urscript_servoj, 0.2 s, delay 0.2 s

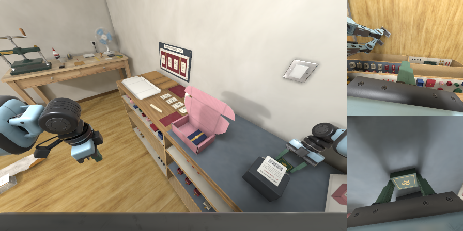R joints 85 71 -103 63 120 -78 -131, 376 -549 31, -16 39 -91, -91 -41 -1, 59. L joints 107 66 -99 132 91 -87 5, 326 279 184, 1 0 -100, 87 50 1, 0. Torso joints 511. Base. Head 0 41. Camera 106 0 584, 75 0 -66, 0 -100 0
servoj([1.4775, 1.2383, -1.8042, 1.1017, 2.0966, -1.3696, -2.2836]) # right
rq_move(118) # right
servoj([1.8616, 1.1575, -1.7212, 2.3067, 1.5811, -1.5129, 0.0954]) # left
rq_move(255) # left
set_torso([0.511])
set_base([0.000, 0.000, 0.0000])
set_head([-0.0016, 0.7200])

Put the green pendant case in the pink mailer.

servoj([1.5531, 1.2952, -1.7637, 1.1797, 2.0481, -1.4544, -2.2162]) # right
rq_move(123) # right
set_base([0.000, 0.000, -0.0002])
